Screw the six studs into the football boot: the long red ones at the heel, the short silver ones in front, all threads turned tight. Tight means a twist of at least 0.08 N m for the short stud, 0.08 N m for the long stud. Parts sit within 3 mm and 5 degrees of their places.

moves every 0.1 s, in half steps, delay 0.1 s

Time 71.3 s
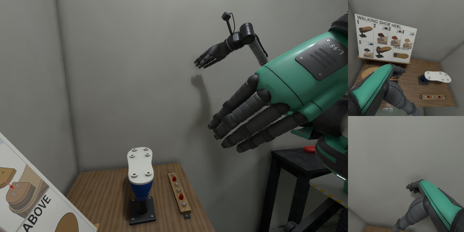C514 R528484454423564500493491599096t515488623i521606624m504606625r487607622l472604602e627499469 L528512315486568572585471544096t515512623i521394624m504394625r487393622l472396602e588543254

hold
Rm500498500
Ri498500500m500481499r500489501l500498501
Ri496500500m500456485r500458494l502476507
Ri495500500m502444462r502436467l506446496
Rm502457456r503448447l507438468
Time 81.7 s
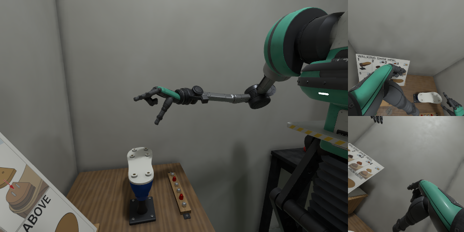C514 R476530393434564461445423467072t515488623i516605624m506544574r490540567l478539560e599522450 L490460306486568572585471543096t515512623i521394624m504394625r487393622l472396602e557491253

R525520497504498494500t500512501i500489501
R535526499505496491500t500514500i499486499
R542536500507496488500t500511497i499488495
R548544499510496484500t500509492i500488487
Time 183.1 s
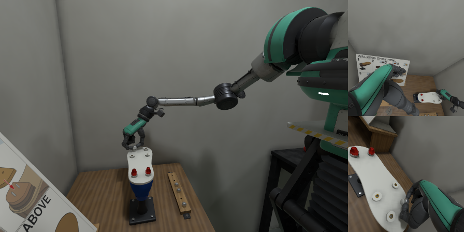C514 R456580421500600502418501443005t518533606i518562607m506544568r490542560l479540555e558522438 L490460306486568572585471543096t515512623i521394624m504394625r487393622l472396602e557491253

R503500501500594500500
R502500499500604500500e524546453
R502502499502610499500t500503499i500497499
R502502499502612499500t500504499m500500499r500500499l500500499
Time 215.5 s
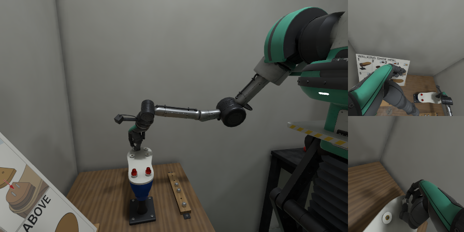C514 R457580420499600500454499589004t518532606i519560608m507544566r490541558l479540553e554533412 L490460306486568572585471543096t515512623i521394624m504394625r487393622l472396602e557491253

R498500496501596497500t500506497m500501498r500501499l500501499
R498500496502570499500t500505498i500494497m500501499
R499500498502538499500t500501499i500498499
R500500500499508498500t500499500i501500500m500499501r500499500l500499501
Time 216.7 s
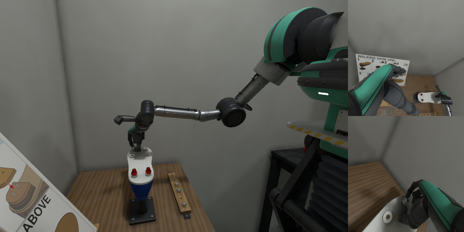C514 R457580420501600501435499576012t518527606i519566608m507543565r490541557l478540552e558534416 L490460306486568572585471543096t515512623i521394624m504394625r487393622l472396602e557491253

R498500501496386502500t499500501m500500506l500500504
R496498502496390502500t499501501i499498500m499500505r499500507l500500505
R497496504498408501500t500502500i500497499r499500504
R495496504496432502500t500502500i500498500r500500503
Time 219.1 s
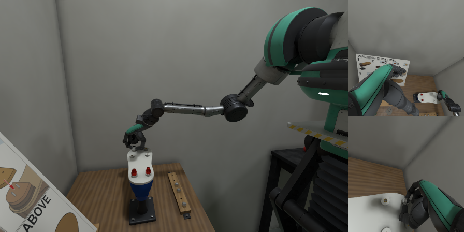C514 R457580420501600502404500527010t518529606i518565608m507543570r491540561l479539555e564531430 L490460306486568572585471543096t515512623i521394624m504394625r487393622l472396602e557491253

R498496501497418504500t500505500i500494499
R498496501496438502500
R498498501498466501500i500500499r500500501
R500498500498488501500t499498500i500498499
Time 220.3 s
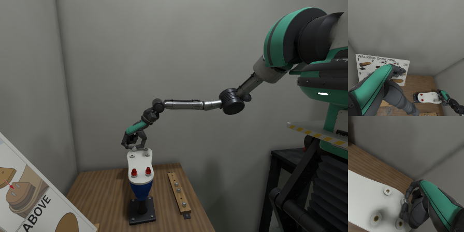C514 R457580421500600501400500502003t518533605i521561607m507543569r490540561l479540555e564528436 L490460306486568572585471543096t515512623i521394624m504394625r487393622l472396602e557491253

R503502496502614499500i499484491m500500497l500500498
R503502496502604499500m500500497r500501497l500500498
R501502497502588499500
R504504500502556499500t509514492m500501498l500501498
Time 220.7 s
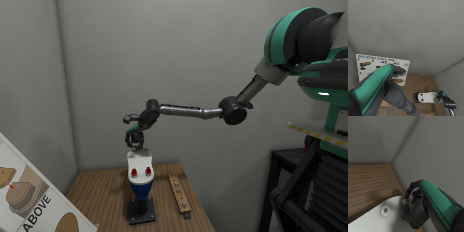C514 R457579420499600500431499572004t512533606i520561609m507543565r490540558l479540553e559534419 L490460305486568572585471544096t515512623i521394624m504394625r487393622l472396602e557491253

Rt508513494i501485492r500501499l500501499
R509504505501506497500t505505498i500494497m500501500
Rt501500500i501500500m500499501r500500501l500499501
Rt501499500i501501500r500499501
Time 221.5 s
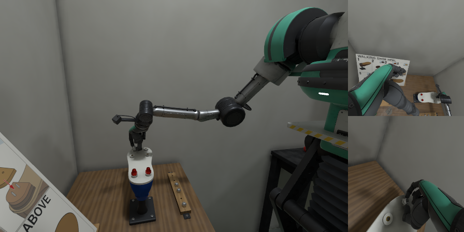C514 R458580421500600501451499587007t510531606i520564609m507543564r490541558l478540552e555533413 L490460306486568572585471543096t515512623i521394624m504394625r487393622l472396602e557491253

Rt505497500m500500506l501499503
Rt505499500m500500506
Rt504500500i499500500m500501505r500500502l500500502
Rr500500502
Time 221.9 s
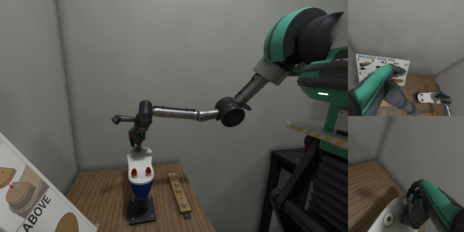C514 R457580420500600501451499587013t514527606i518568608m507543570r490541561l479539555e555533413 L490460306486568572585471543096t515512623i521394624m504394625r487393622l472396602e557491253

Rm500500503
Rt501500500r500500502l500500502
Rr500500502
R500498500t501499500
R500490500t500499500r500500502l501500502
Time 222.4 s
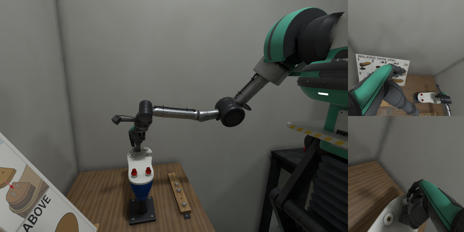C514 R457580420500600501451499587013t517527606i517568608m507543574r490540563l478539558e555533413 L490460306486568572585471543096t515512623i521394624m504394625r487393622l472396602e557491253

R500480500
R508468498498492501500r500500502
R517460499498482501500
R532470498500456500500e550508556
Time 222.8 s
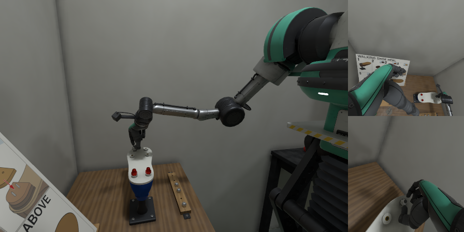C514 R458576420500600501449499586014t517526606i517568608m507543574r490540566l479539560e556534414 L490460306486568572585471543096t515512623i521394624m504394625r487393622l472396602e557491253

R547484496500428500500
R552494493500408500500
R550498494499400498500
R548500493497396499500
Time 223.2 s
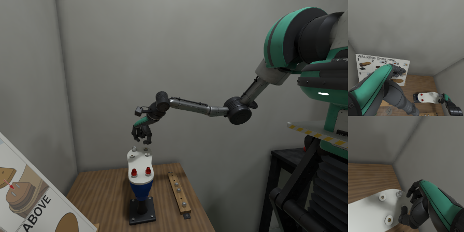C514 R466572419500600501415499552014t517526606i517568608m507543574r490540566l479539560e570534429 L490460306486568572585471543096t515512623i521394624m504394625r487393622l472396602e557491253

R545500492497396499500
R547500491498396501500
R551502491496398502500
R560510492496412500500
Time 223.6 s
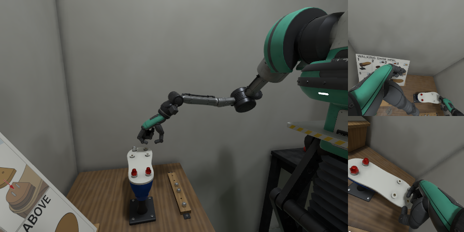C514 R477572417500600502402501478014t517526606i517568608m507543574r490540566l479539560e581524447 L490460306486568572585471543096t515512623i521394624m504394625r487393622l472396602e557491253

R571520491497430499500
R576540489497456499500
R576562489
R564580490
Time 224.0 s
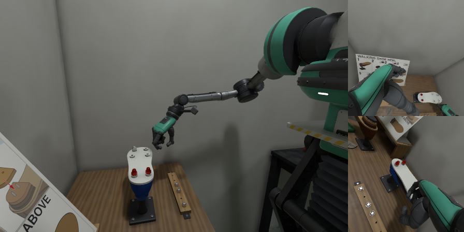C514 R491577415500600501426501432014t517526606i517568608m507543574r490540566l479539560e587516455 L490460306486568572585471543096t515512623i521394624m504394625r487393622l472396602e557491253

R548592493
R531596495
R516592497
R508580498
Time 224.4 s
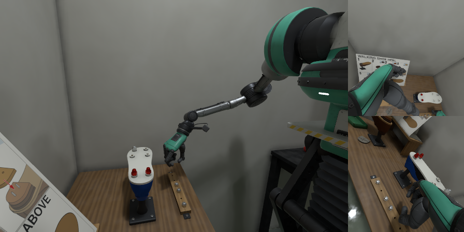C514 R502596413500600501427500432014t517526606i517568608m507543574r490540566l479539560e595521451 L490460306486568572585471543096t515512623i521394624m504394625r487393622l472396602e557491253

R504564500
R502546499
R500530500501500502500
R500516500
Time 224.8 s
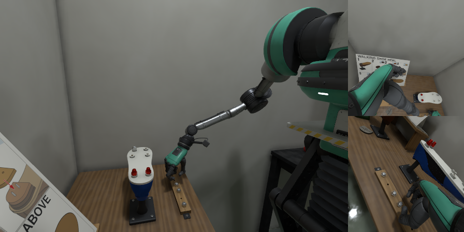C514 R503611413500600501427501431014t517526606i517568608m507543574r490540566l479539560e593527446 L490460306486568572585471543096t515512623i521394624m504394625r487393622l472396602e557491253

hold
hold
hold
hold
R501510502
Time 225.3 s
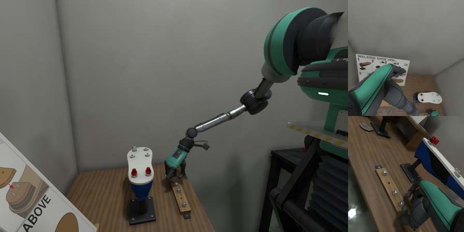C514 R503613413500600501427500431014t517526606i517568608m507543574r490540566l479539560e593528445 L490460306486568572585471543096t515512623i521394624m504394625r487393622l472396602e557491253

R501522502
R500526500
R500524500
R500520500
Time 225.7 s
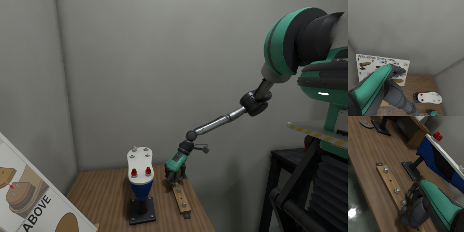C514 R503617413500600501427501431014t517526606i517568608m507543574r490540566l479539560e592529444 L490460306486568572585471543096t515512623i521394624m504394625r487393622l472396602e557491253

R500514500t500503500i500497500
R502508499t501505500i501495500
Ri501495500
Rt500503500i500495500
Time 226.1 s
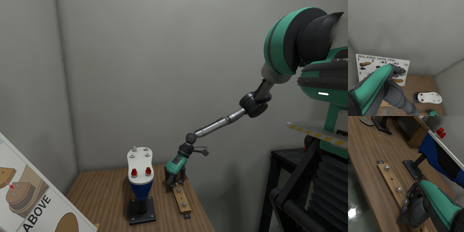C514 R503620413500600501427500432009t517529606i518564608m507543574r490540566l479539560e591531442 L490460306486568572585471543096t515512623i521394624m504394625r487393622l472396602e557491253

Ri500495500
Rt500501500i501495500
Rt500498500i500499500
Rt500501498i500498498m500500498r500500498l500500498
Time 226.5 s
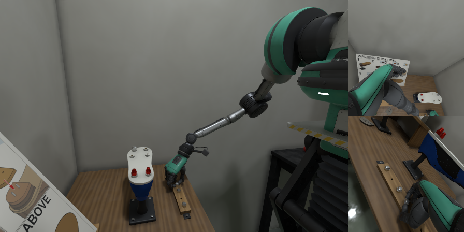C514 R503620413500600501427500432006t517531607i518560608m507543574r490540566l479539560e591531442 L490460306486568572585471543096t515512623i521394624m504394625r487393622l472396602e557491253

Rt500503498i500498498m500500497r500500497l500500497
R500494500i501496499m500500497
R500484500i501496499m500500497r500500497l501500497
R498474501i501495498m500500497r500500497
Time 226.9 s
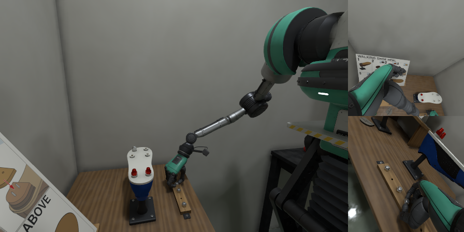C514 R504619413500600501427501431004t518532606i518560608m507543571r490540563l479539557e592530442 L490460306486568572585471543096t515512623i521394624m504394625r487393622l472396602e557491253

R501466502m500500497l501501498
R500450500m500500497r500500497l500500498
R500436500t500502499m500500497l500500498
R496420502500508500500
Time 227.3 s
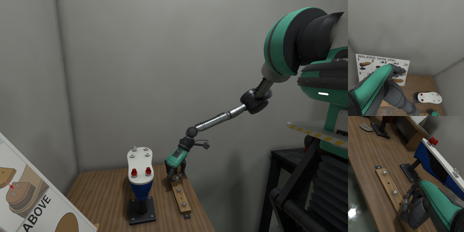C514 R503610413499600501427500432004t518532606i518560608m507543568r491540560l479539554e593527446 L490460306486568572585471543096t515512623i521394624m504394625r487393622l472396602e557491253

R494408501500518500500m500501498r499501498l500501499
R486402502499530498500
R475402507499540498500e518498500
R459408512500548500500m500501499r500501499l500501499
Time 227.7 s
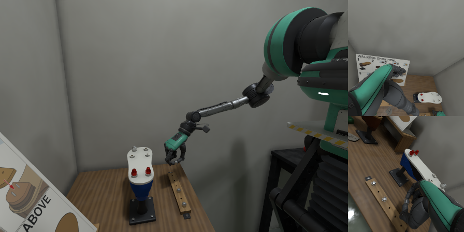C514 R501590414500600501417500445005t518532606i518560608m507544565r490541558l479540553e597521452 L490460306486568572585471543096t515512623i521394624m504394625r487393622l472396602e557491253

R444420517500554500500
R426438521500554500500
R414456525502552499500
R413474525502546499500
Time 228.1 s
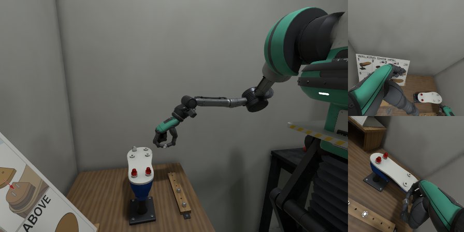C514 R488574417499600500402499480005t518532606i518560608m507545565r490542557l478541552e595525448 L490460306486568572585471543096t515512623i521394624m504394625r487393622l472396602e557491253

R416490524500538500500
R430506520500526500500
R447518514500516500500
R470522507501508502500
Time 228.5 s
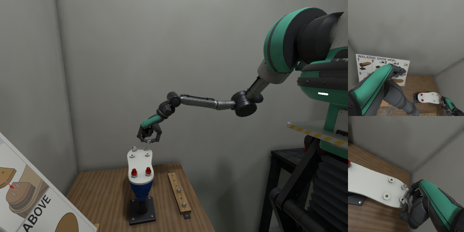C514 R471573423500600500400500505005t518532606i518560608m507545565r490542557l478541552e580530441 L490460306486568572585471543096t515512623i521394624m504394625r487393622l472396602e557491253

R490522502
R500514500
R502506499
hold
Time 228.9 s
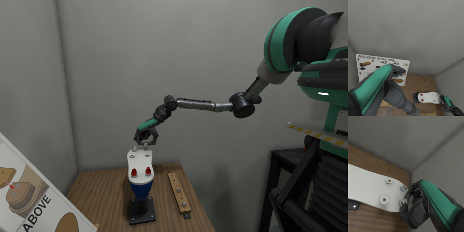C514 R469577423500600501400500508005t518532606i518560608m507545565r490542557l478541552e577531438 L490460306486568572585471543096t515512623i521394624m504394625r487393622l472396602e557491253

hold
R498504501
R498508501502500499500
R499510498
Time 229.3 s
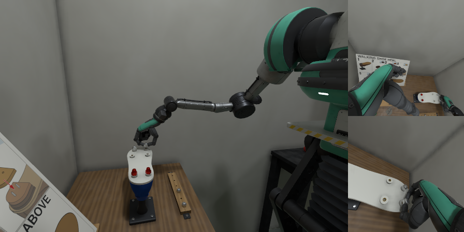C514 R469578423500600501400500508005t518532606i518560608m507545565r490542557l478541552e577531438 L490460306486568572585471543096t515512623i521394624m504394625r487393622l472396602e557491253

R499508498
R500506500
R500506500500506500500
R503504501500528500500
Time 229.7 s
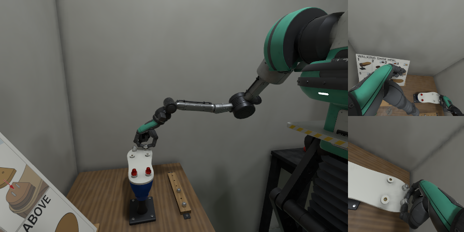C514 R469579423500600502400500508005t518532606i518560608m507545565r490542557l478541552e576531438 L490460306486568572585471543096t515512623i521394624m504394625r487393622l472396602e557491253

R503502501500554500500
R502502499500582500500
R502502499500604500500
R502502499500614500500
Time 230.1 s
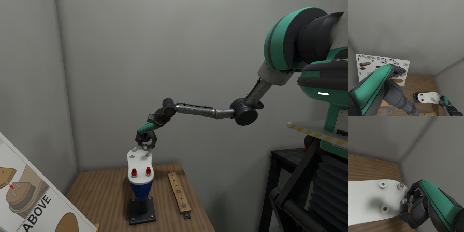C514 R469579423500600501415499552005t518532606i518560608m507545565r490542557l478541552e575536429 L490460306486568572585471543096t515512623i521394624m504394625r487393622l472396602e557491253

R502502499502616499500
R501502497502616499500
R501502497501616497500
R499502498501616497500e399446435
